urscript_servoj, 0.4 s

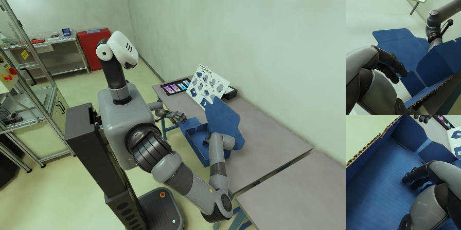R joints 27 42 -52 105 67 -55 -35, 475 -42 897, 1 2 -100, 12 99 2, 96, tips 18 -8 122, 29 106 123, 6 107 124, -18 107 121. L joints -14 29 9 85 130 -76 -105, 424 257 911, 43 -73 -53, -28 45 -85, 60, tips 17 -9 124, 27 -85 125, 6 -85 124, -16 -85 121. Torso joints 792. Base. Camera 22 -527 1737, 30 70 -64, 90 -43 -5
servoj([0.4784, 0.7311, -0.9046, 1.8385, 1.1740, -0.9527, -0.6061]) # right
rq_move(0) # right
set_thumb([0.018, -0.008, 0.122]) # right
set_index([0.029, 0.106, 0.123]) # right
set_middle([0.006, 0.107, 0.124]) # right
set_ring([-0.018, 0.107, 0.121]) # right
servoj([-0.2400, 0.5113, 0.1557, 1.4785, 2.2766, -1.3184, -1.8247]) # left
rq_move(97) # left
set_thumb([0.017, -0.009, 0.124]) # left
set_index([0.027, -0.085, 0.125]) # left
set_middle([0.006, -0.085, 0.124]) # left
set_ring([-0.016, -0.085, 0.121]) # left
set_torso([0.792])
set_base([0.000, 0.000, 0.0000])

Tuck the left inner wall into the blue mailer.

servoj([0.4849, 0.7243, -0.9182, 1.8186, 1.1766, -0.9667, -0.6136]) # right
set_thumb([0.017, -0.008, 0.122]) # right
set_index([0.029, 0.105, 0.123]) # right
set_middle([0.006, 0.102, 0.126]) # right
servoj([-0.1927, 0.6193, 0.1354, 1.6401, 2.2984, -1.3168, -1.6306]) # left
set_ring([-0.016, -0.086, 0.121]) # left
set_torso([0.791])
set_base([0.000, 0.000, -0.0002])
